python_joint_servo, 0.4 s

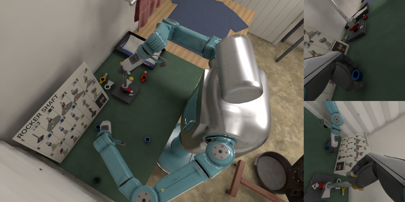R joints 86 28 -55 118 58 -97 28, 483 -72 268, 20 -16 -97, 73 68 3, 9, tips 15 34 124, 20 56 125, 4 60 125. L joints 78 45 -88 89 93 -44 -32, 534 167 17, 5 2 -100, -39 92 0, 49, tips 15 -15 124, 21 -79 125, 4 -79 125. Torso joints 305. Base. Camera 357 414 1012, -2 -44 -90, -97 -20 11
right.servo_j([1.499, 0.484, -0.968, 2.053, 1.014, -1.693, 0.488])
right.gripper.move(0.009)
right.move_thumb(0.015, 0.034, 0.124)
right.move_index(0.020, 0.056, 0.125)
right.move_middle(0.004, 0.060, 0.125)
left.servo_j([1.358, 0.791, -1.532, 1.547, 1.617, -0.761, -0.553])
left.gripper.move(0.049)
left.move_thumb(0.015, -0.015, 0.124)
left.move_index(0.021, -0.079, 0.125)
left.move_middle(0.004, -0.079, 0.125)
torso.move(0.305)
base.move(0.000, 0.000, 0.000)

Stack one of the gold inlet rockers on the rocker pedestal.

right.servo_j([1.457, 0.502, -0.985, 2.077, 0.982, -1.663, 0.485])
right.gripper.move(0.000)
right.move_thumb(0.017, 0.057, 0.115)
right.move_index(0.020, 0.040, 0.118)
right.move_middle(0.004, 0.053, 0.122)
left.gripper.move(0.050)
